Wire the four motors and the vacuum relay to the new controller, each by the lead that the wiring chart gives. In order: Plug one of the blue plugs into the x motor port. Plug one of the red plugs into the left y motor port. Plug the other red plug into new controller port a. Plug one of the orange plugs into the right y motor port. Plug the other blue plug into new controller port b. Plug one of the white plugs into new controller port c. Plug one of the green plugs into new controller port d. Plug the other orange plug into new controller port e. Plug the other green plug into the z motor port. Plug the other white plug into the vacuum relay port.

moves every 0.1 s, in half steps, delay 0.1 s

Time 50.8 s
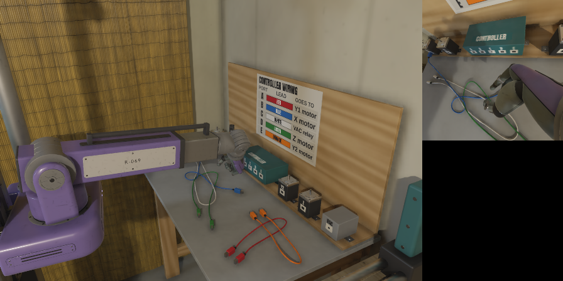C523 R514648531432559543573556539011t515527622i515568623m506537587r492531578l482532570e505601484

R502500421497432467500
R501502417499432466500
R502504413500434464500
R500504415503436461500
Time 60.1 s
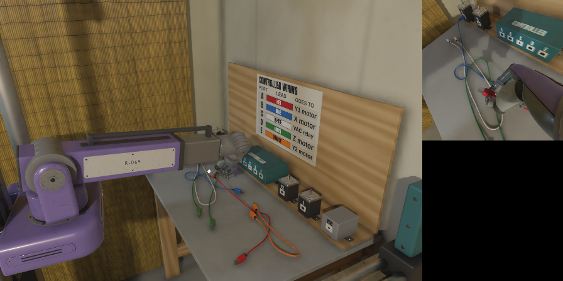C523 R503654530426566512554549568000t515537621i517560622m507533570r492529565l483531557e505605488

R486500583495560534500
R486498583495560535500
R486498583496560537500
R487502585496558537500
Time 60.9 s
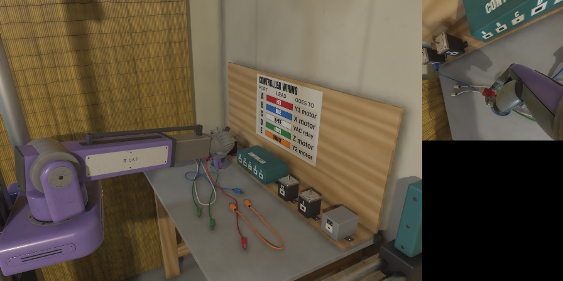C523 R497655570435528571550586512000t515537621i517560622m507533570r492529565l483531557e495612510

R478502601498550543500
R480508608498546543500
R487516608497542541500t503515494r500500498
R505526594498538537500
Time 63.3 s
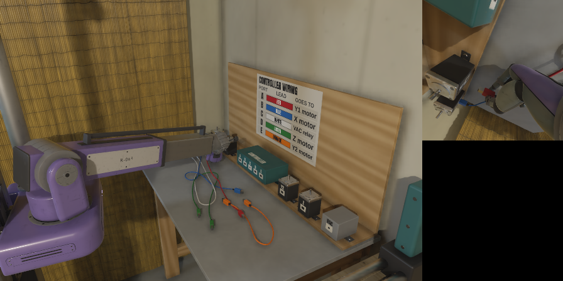C523 R504665609476506597498600493000t515537621i517560622m507533570r492529564l483531557e496626543

R534506512t504515494
R522502507
R515498506
R512496504t501521492i502482494
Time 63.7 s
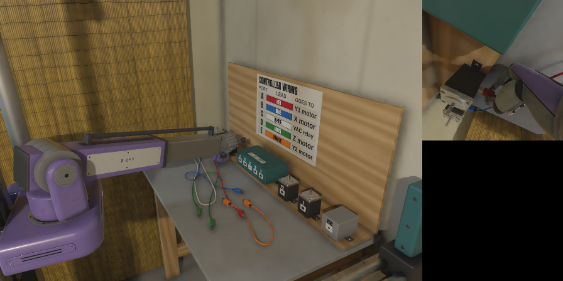C523 R511666612476505597496600493000t516536621i517560622m507533570r492529564l483531557e504628546

R509496501
hold
hold
hold
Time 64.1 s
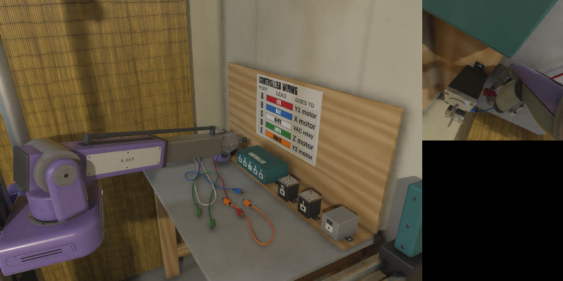C523 R512666613476505597496600493000t513539621i516562622m507533570r492529564l483531557e506628547

R501496504t506528486i506471489r500500499
R501496508t507534480i507463483
R505494507i507463482
R506494504t508534480i508462482
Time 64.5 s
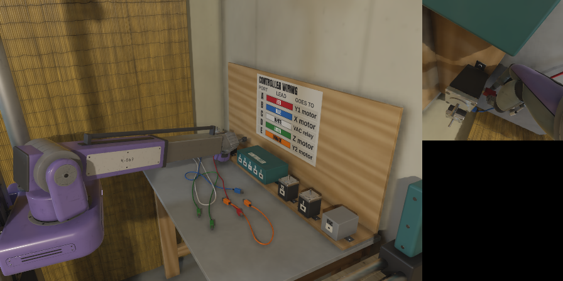C523 R512666614476506597496600493000t513540621i516562622m507533570r492529564l483531557e506628548

R510490505
R513488506
R515488507
R518488509
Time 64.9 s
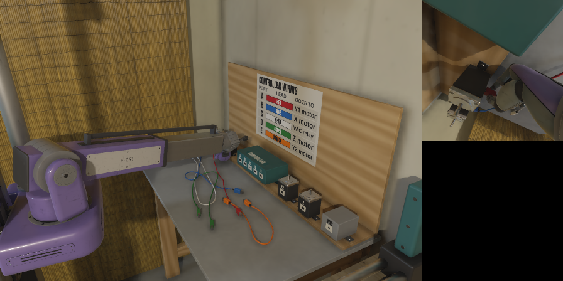C523 R513665615476506597495600493000t513541621i516563622m507533570r492529564l483531557e507627549

R516490509
R515490507
R513492508
R511492507
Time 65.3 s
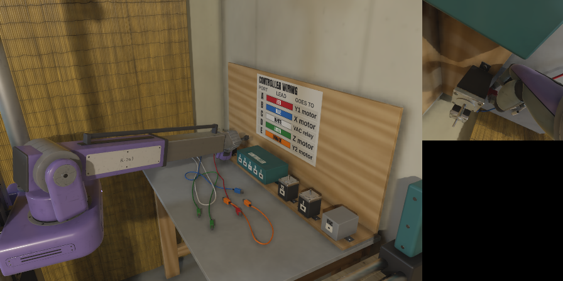C523 R514665615475506597495600492000t511543620i515565623m507533570r492529564l483531557e509627550

R505494502
R499496498
R497496497
R497496499t508532480
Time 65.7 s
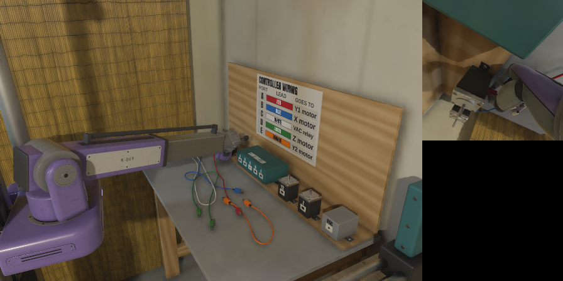C523 R514665615476506597495600493000t512542620i515564623m507533570r492529564l483531557e508627549

R497496499
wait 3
Rt506525486i506469488
R499498498t502509497i502489498l501500500
Rt500499500i500501500r500501500l499500500
Rr500500501l500500501
Rt500500499r500499500l500500501
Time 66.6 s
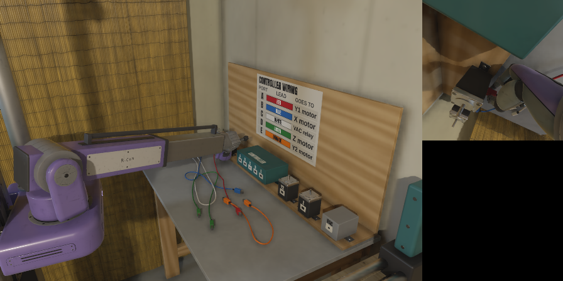C523 R514665615476505597496600493000t512540621i516566623m507533570r492529565l483531556e507627549

Rt500500499i499501500r500499500l501500500
Rt500498499i499503500r500500499
Rt501491500i500507500m500500504r500500503l500500503
Rt502486501i500506500m500501506l500499506
Rt502490501i500502500m500502511r499502507l499501507
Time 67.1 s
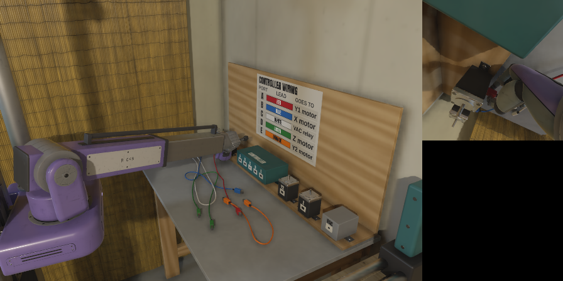C523 R514665615476505597496600493000t512537620i515569623m507533571r493528566l483531557e507627549

Ri500499500m500502507r499501506l500501505
Rt501499501i500498500m499503505l500502508
Ri500497500m499501503r500501503
R499498498i500497500m500501503r500501503l500500504
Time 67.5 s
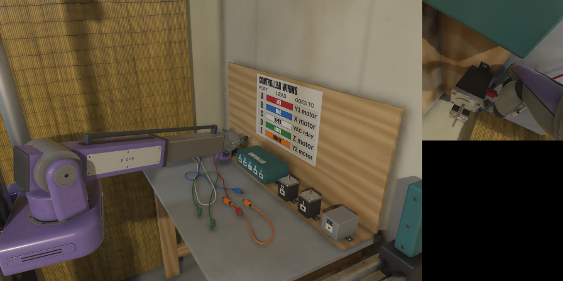C523 R514665615476505597496600493012t514527621i515571623m507535581r492530573l482531565e507627549

R499500496r500501503l500501502
R499500490m500500502l500501502
R499496479m500500503
R502486463
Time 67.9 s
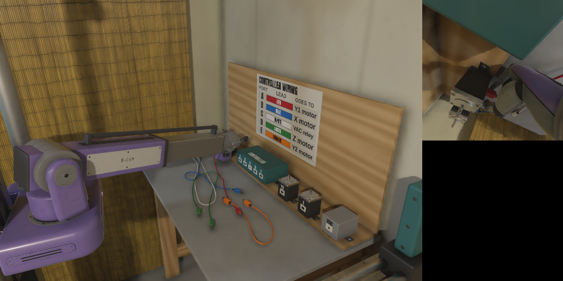C523 R514666614476505597496600493011t514527622i515568623m506536584r492531578l482532570e507628549

R503474453499498498500
R503452454502484482500
R503436459505470466500
R494446451506458456500
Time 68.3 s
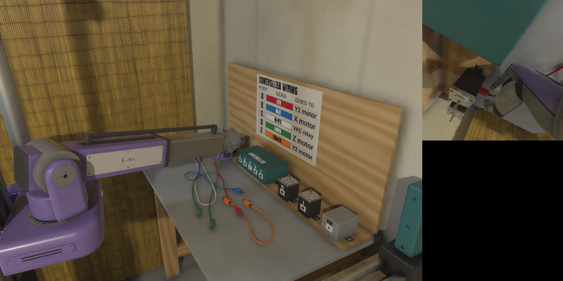C523 R514661606472506596501600494011t514527622i515568623m506536587r492531578l482532570e508623541

R486468441505450452500
R482486434504446450500
R480494435502444451500
R481496439503444453500
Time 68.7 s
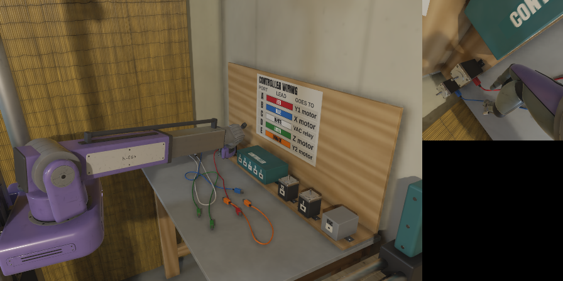C523 R512654594445518582536593504011t515527622i515568623m506536587r492531578l482532570e509614532

R485496439503442454500
R491496442504442456500
R496496444505440458500
R496494446503438459500
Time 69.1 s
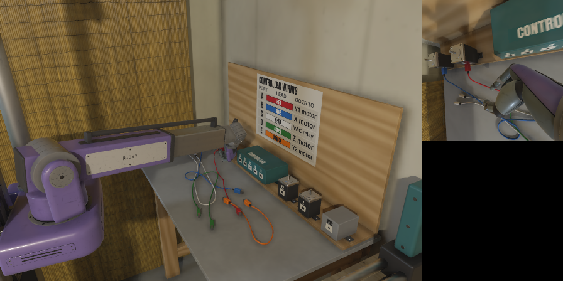C523 R508654580426539555559576526011t515527622i515568623m506536587r492531578l482532570e509611526

R499490448503438461500
R499488448504438463500
R497492448504436463500
R496494451503434465500
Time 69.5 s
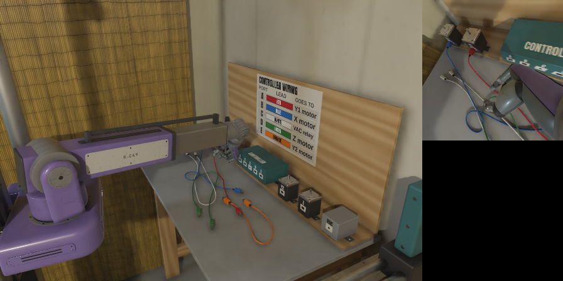C523 R509654568423560521560557556011t515527622i515568623m506536587r492531578l482532570e511606522

R496494453503434467500
R498492452505436466500
R496492451505436466500
R496494451505434466500
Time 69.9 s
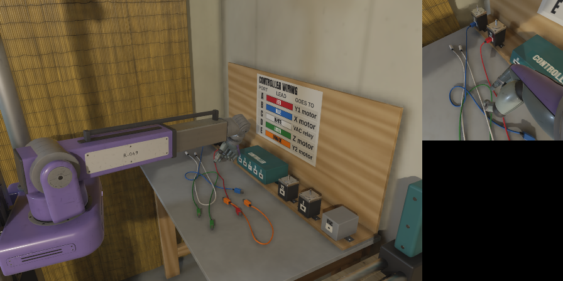C523 R509653557439578490540542582011t515527622i515568623m506536587r492531578l482532570e511601521

R496496453507434464500
R495494449507434464500
R492494448505436466500
R496496444503436467500
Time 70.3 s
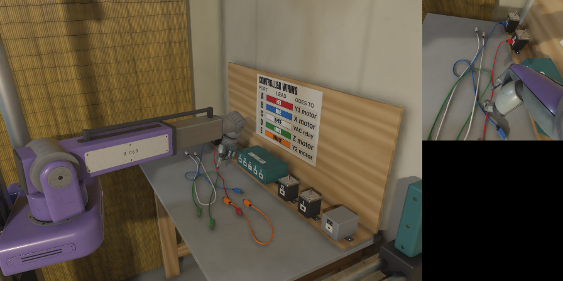C523 R509653547471591472506531595011t515527622i515568623m506536587r492531578l482532570e506597517

R497496442502434470500
R499498441499432473500
R501502441497430478500
R503504440492430484500
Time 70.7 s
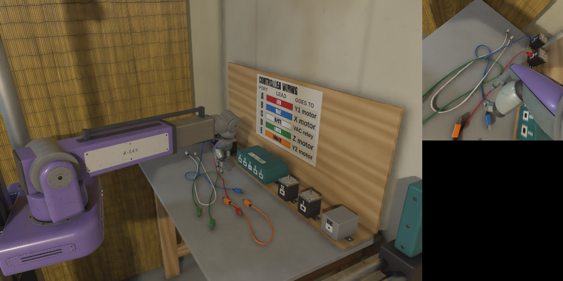C523 R510653535508595469467532589011t515527622i515568623m506536587r492531578l482532570e499595510

R504504439490428489500
R506504439487428498500
R508506438486430507500
R513506434486430513500
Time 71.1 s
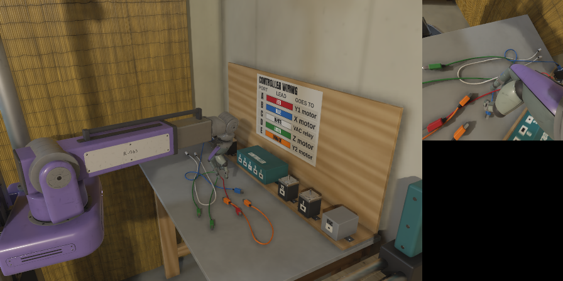C523 R512654521532591475426541554011t515527622i515568623m506536587r492531578l482532570e500595505

R520508430488432519500
R530516426490432525500
R540524427492434526500
R545530434496442527500
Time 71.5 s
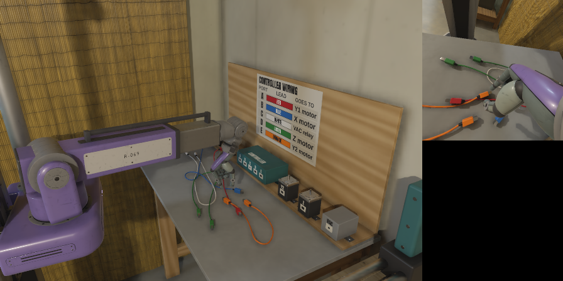C523 R515656508531594483407533513011t515527622i515568623m506536587r492531578l482532570e507598502

R542536439500450525500
R528532459500466519500
R512522481499480511500
R506512494499492504500
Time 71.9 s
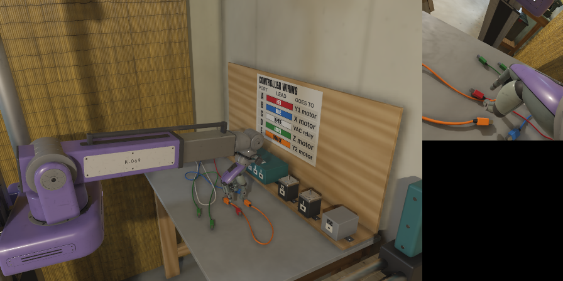C523 R523663497519598492404517478011t515527622i515568623m506536587r492531578l482532570e519606498

hold
R499498498500500500500
hold
hold
hold
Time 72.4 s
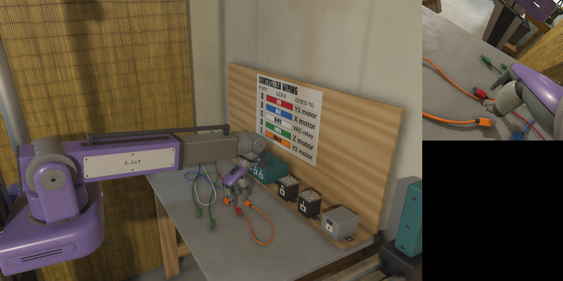C523 R524665496517598493405515474011t515527622i515568623m506536587r492531578l482532570e520608498

R502500474500504500500t500504500i500495500
R506500449500506500500t501505500i501494499
R507500440500506500500t501505500i501494499
R506502443500506500500t500505500i500498500
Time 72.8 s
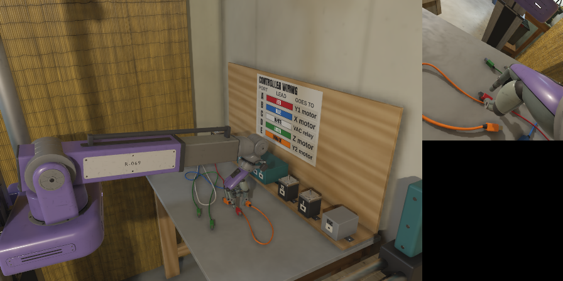C523 R525665488517598492404514477003t515531622i516562622m506536587r492531578l482532570e521608490

R504512463t500505500i500502501
R500522483t500505500i500502500
R501526496t500504500i500498500
R499522498t500503500i500499500
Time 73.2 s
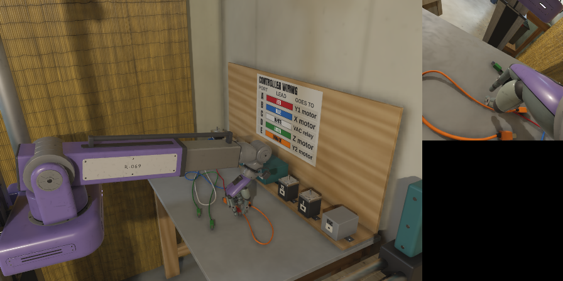C523 R525669483516598492403514479000t515536622i516563622m506536587r492531578l482532570e522611486

R499518498i500501500
R497514499i500499500
Ri500496499
R499500498
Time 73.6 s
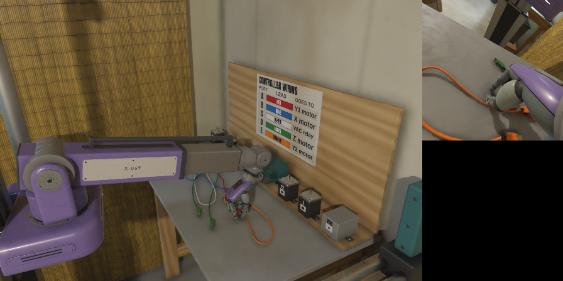C523 R525673483516598491403514479000t515538622i516562622m506536587r492531578l482532570e522615486

Ri501497500
Ri499504501
Ri499504501
Ri500499500
Rt499496500i500499500
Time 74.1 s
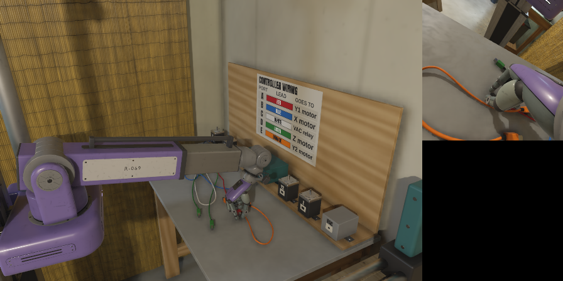C523 R525673483516598492403514479000t515538622i516562622m506536587r492531578l482532570e522615486

Rt500493499i500503500
Rt500490500i499508501
hold
hold
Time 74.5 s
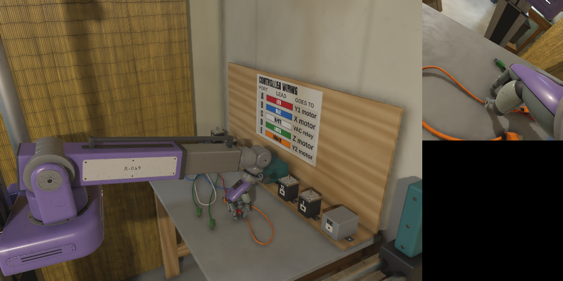C523 R525673483516598492403514479006t515530622i515566623m506536587r492531578l482532570e522615486

Rt500498500
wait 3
R499500498
hold
R502500499
R501500504
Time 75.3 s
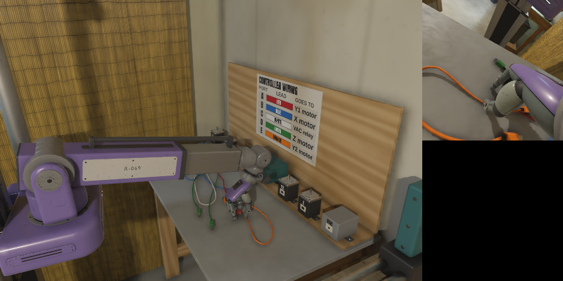C523 R525673483516598492403514479010t515527622i515568623m506536587r492531578l482532570e522615486

R499500511
R495498516
R493498522
R493498522
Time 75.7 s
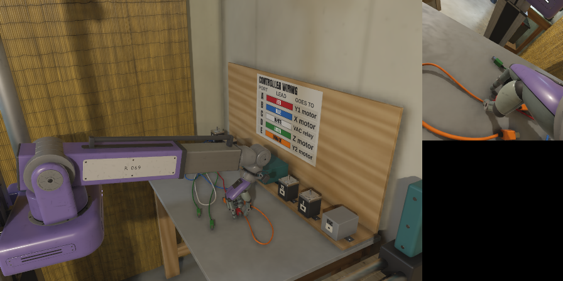C523 R525673486516598491403514479010t515527622i515568623m506536587r492531578l482532570e522615488

R493496522500502500500
R493496522
R493498523
R493498523
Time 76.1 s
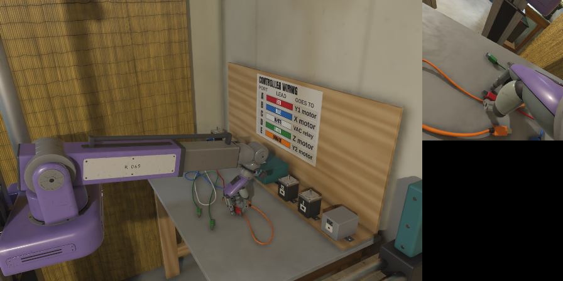C523 R524673491516598491403514479010t515527622i515568623m506536587r492531578l482532570e521615492

R496498514
hold
R501498496
R500500494
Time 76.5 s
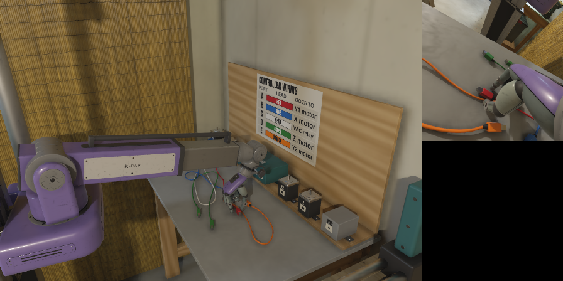C523 R523673494516598491403514480010t515527622i515568623m506536587r492531578l482532570e520615496

R501500496
hold
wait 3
Rt500504500i501495500
R500498500t500506500i501494499
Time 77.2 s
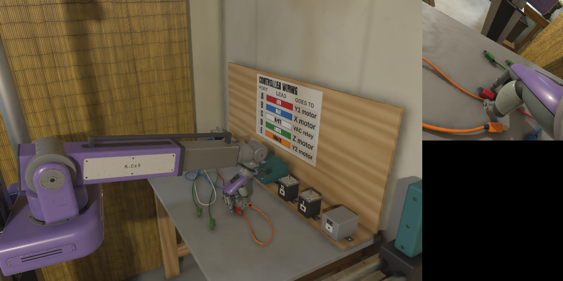C523 R523673494516598491403514480010t515527622i515568623m506536587r492531578l482532570e521615495

Rt500506500i501494499
R499498498t500505500i500498500
Rt500505500i500502501
Ri500502500
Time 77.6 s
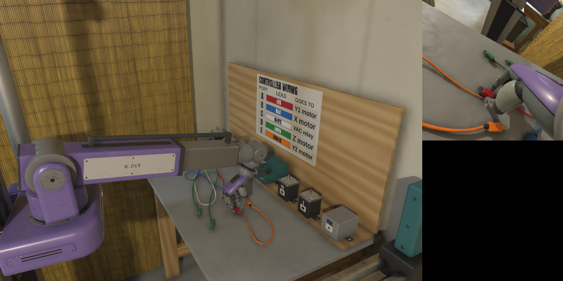C523 R523673494516598491403514480001t515534622i516562622m506536587r492531578l482532570e521615495

Rt500504500i500498500
Ri500499500
Rt500504498i499502500
R499498498t501514495i501492498m500499497r500500497l501499498
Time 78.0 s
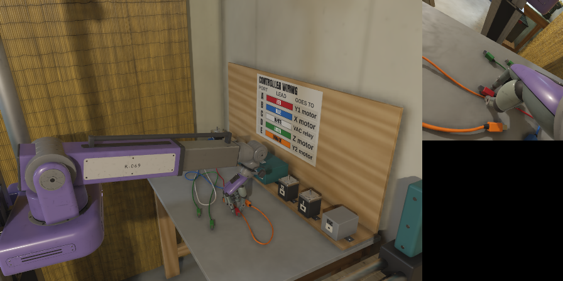C523 R523673494516598491403514480000t515536623i516564622m506536587r492531578l482532570e521615495

R499496498t502520492i502483496m500498496r500499496l501499496
Rt502520492i503480495m500498496r500499496l502499496
Rm500498496r500499496l502500496
Rt502521491m500498496r500499496l502500496
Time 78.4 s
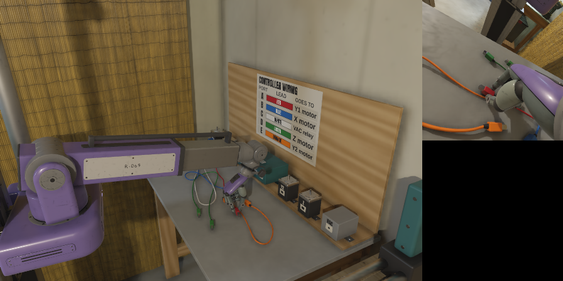C523 R523672494516598491403514480000t515539622i516562622m506535584r492530574l483531566e521615495

Ri503481495m500498496r500499496l501499496
Rm500498496r500499496l501499496
Rt502522490m500499496r500499496l500499496
Rm501499496r500499496
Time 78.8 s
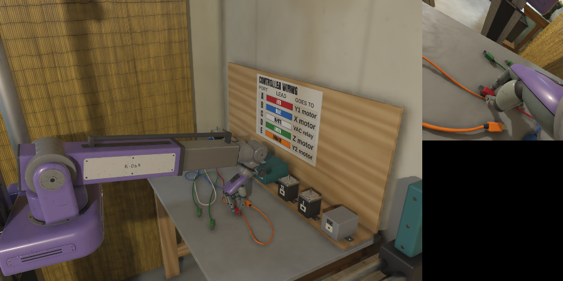C523 R523672494516598491403514480000t515539622i516562622m506534581r492529570l484530561e521615495

Rm501499496r500499496l500500498
Rm500499496r500500496l500501499
R499496498m500499496l500501499
R499494498m500499496
R499488498m500499496r500501497
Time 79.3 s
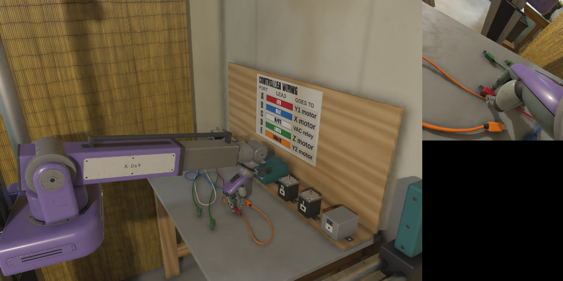C523 R524672494516598491403514480000t515539622i516562622m507533576r492528565l483531557e521614495

R499480498m500499496
R499470498
R499460496t503522491m500500497
R499462496
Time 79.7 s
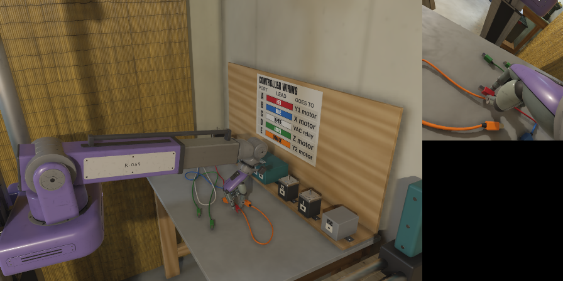C523 R524668494516598491403514479000t515539622i516562622m507532572r492529564l483531557e521611495

R499474496
R499486498
Rt503521491i503484495
Rt502520492i502485496
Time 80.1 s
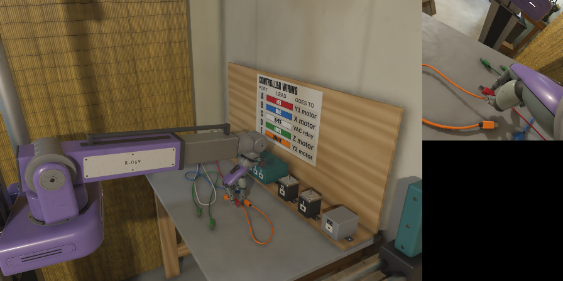C523 R524663494516598491403514480000t515539623i516562622m507532570r492529564l483531557e521606495

Rt502518493i502485496
Rt503521491i503481495
Rt503521490i503479494
Rt503522490i503479494
